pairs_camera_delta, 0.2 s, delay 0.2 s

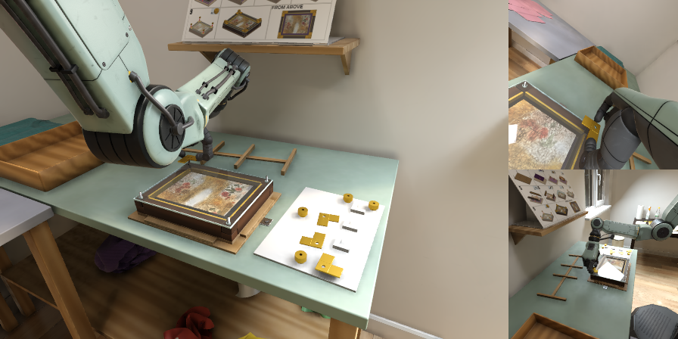R -164 -27 812, 3 89 45, -89 -18 42, 22, tips 22 28 129, 22 84 130, 8 54 76, -14 52 67. Base. Camera 411, -3 -89 -46

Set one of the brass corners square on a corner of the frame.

position x=+1 y=+8 z=+5 rotation rx=-0.1 ry=-0.2 rz=+0.2 grip=-15 thumb thumb_x=+0 thumb_y=+8 thumb_z=-3 index index_x=+1 index_y=-8 index_z=-3 middle middle_x=+0 middle_y=+0 middle_z=+0 ring ring_x=+0 ring_y=-1 ring_z=+1 | base forward=+0 left=+0 turn_left=+0.0
